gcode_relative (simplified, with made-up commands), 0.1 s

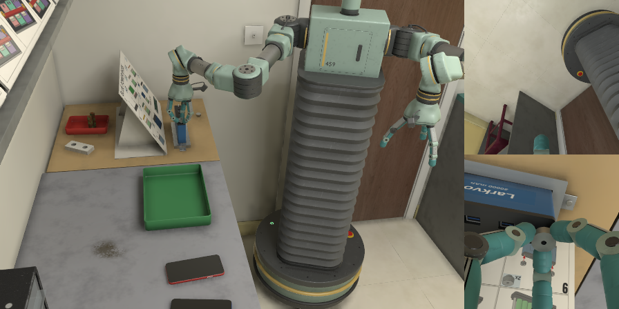R 274 -569 116, 0 -2 -100, 100 3 0, 16, tips 0 -15 147, 15 8 146, -13 8 146. L 533 199 258, 0 0 -100, 0 -100 0, 142, tips 0 82 147, 71 -41 147, -71 -41 147. Base. Camera 1713 -145 929, -83 -13 -54, -18 98 3

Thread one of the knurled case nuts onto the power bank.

T1 G91 G1 X0.9 Y0.3 Z-0.1 A0.0 B-0.1 C-12.0 S0.9
